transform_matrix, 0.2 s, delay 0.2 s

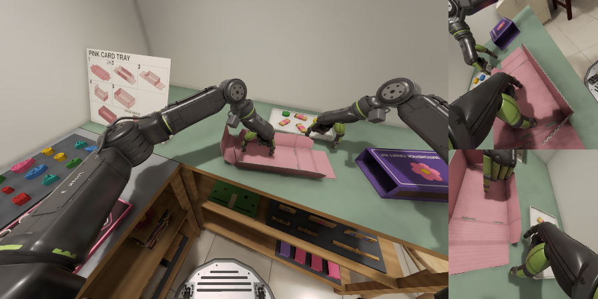R 520 -357 837, -5 -2 -100, 66 75 -5, 52, tips 15 1 124, 15 92 125, 6 43 75, -10 40 67, -21 39 60. L 473 -119 828, 0 2 -100, 18 98 2, 55, tips 15 1 124, 15 -95 126, 6 -44 74, -10 -40 66, -22 -39 59. Base. Head 0 45. Camera 104 -3 1205, 71 0 -71, 0 -100 0
right matrix: -0.748 0.662 -0.046 0.520 0.663 0.748 -0.024 -0.357 0.018 -0.048 -0.999 0.837; gripper: 0.052; thumb: 0.015 0.001 0.124; index: 0.015 0.092 0.125; middle: 0.006 0.043 0.075; ring: -0.010 0.040 0.067; little: -0.021 0.039 0.060
left matrix: -0.983 0.181 0.004 0.473 0.181 0.983 0.024 -0.119 0.001 0.025 -1.000 0.828; gripper: 0.055; thumb: 0.015 0.001 0.124; index: 0.015 -0.095 0.126; middle: 0.006 -0.044 0.074; ring: -0.010 -0.040 0.066; little: -0.022 -0.039 0.059
base: 0.000 0.000 0.000
head: 0.000 0.784

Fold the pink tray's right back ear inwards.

right matrix: -0.749 0.661 -0.043 0.520 0.663 0.749 -0.026 -0.356 0.015 -0.049 -0.999 0.837; index: 0.015 0.093 0.125
left matrix: -0.984 0.180 0.004 0.472 0.180 0.983 0.023 -0.119 0.001 0.024 -1.000 0.820; thumb: 0.015 0.000 0.125; ring: -0.010 -0.040 0.065; little: -0.021 -0.039 0.059
